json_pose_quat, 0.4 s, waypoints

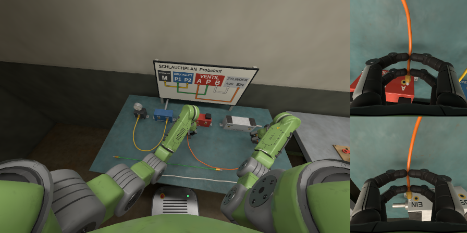R 426 -534 64, 8 -4 -100, 23 97 -2, 1, tips 19 -10 131, 18 7 132, -18 10 130, -18 -10 130. L 489 -89 63, 10 -5 -99, 5 100 -4, 1, tips 19 10 131, 18 -7 131, -18 -10 130, -18 10 130. Base. Head 0 54. Camera 107 -3 777, 59 0 -81, 0 -100 0
{"right": {"position": [0.426, -0.534, 0.064], "rotation": [0.040, 0.116, 0.992, -0.016], "gripper": 0.001, "thumb": [0.019, -0.010, 0.131], "index": [0.018, 0.007, 0.132], "middle": [-0.018, 0.010, 0.130], "ring": [-0.018, -0.010, 0.130]}, "left": {"position": [0.489, -0.089, 0.063], "rotation": [0.049, 0.022, 0.998, -0.023], "gripper": 0.001, "thumb": [0.019, 0.010, 0.131], "index": [0.018, -0.007, 0.131], "middle": [-0.018, -0.010, 0.130], "ring": [-0.018, 0.010, 0.130]}, "base": [0.000, 0.000, 0.000], "head": [0.001, 0.942]}

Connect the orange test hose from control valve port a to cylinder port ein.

{"right": {"position": [0.443, -0.528, 0.037], "rotation": [0.020, 0.073, 0.997, -0.003], "gripper": 0.000, "thumb": [0.019, 0.000, 0.125], "index": [0.018, -0.008, 0.122], "middle": [-0.018, -0.001, 0.123], "ring": [-0.018, 0.002, 0.123]}, "left": {"position": [0.504, -0.099, 0.037], "rotation": [0.024, 0.072, 0.997, -0.007], "gripper": 0.000, "thumb": [0.019, 0.002, 0.126], "index": [0.018, 0.007, 0.123], "middle": [-0.018, 0.001, 0.124], "ring": [-0.018, 0.000, 0.124]}, "head": [-0.001, 0.941]}
